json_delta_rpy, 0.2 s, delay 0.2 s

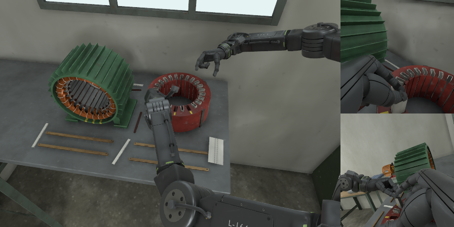R 572 -224 227, -35 86 -37, 86 45 23, 39, tips 13 4 105, 13 75 106, 5 37 62, -8 33 55, -18 33 50. L 652 -66 162, 5 -75 -66, -100 -2 -5, 0, tips 13 -34 105, 14 -44 105, 6 -36 62, -8 -34 56, -18 -32 50. Base. Camera 248 386 742, 42 -52 -75, -78 -63 0

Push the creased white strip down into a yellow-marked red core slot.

{"left": {"position": {"x": 0.4, "y": 0.6, "z": -10.6}, "thumb": {"thumb_x": 0.0, "thumb_y": 1.7, "thumb_z": 0.5}, "index": {"index_x": -0.4, "index_y": -1.5, "index_z": 0.4}, "middle": {"middle_x": 0.0, "middle_y": -0.1, "middle_z": -1.2}, "little": {"little_x": -0.1, "little_y": 0.0, "little_z": -0.9}}}
